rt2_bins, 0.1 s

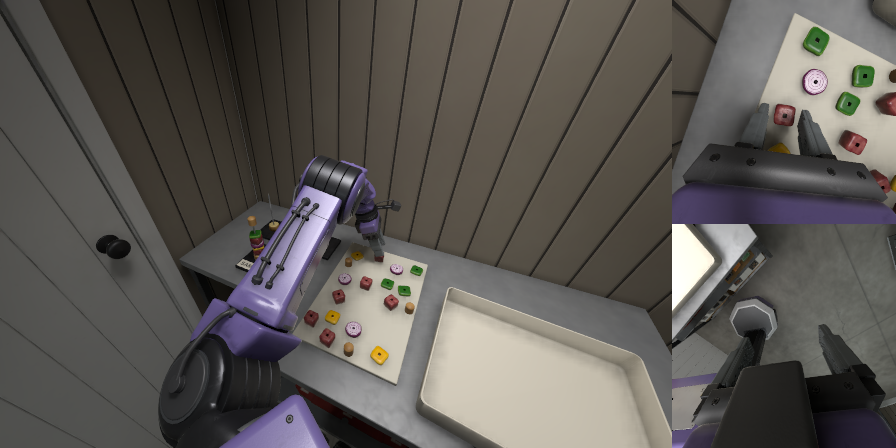R 374 -403 356, 0 0 -100, 0 -100 0, 94. L 580 505 63, 25 -27 -93, -74 -67 0, 42. Base. Head 55 36. Camera 101 71 619, 46 66 -59, 82 -58 0

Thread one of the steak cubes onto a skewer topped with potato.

0 128 128 128 128 128 128 0 127 128 123 128 128 130 141 128 128 128 128 128
